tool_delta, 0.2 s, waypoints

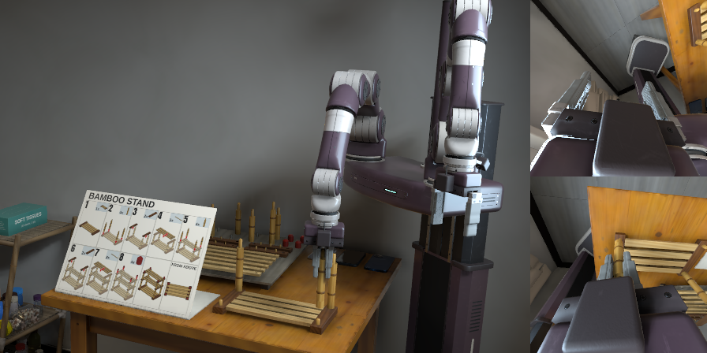R 163 531 1523, 1 100 1, -99 1 11, 19. L 432 363 1394, 0 100 -1, -45 1 89, 94. Base. Camera 695, 1 19 98, 100 -5 0

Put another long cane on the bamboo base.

R494501510499500500481 L500500500 B500500500
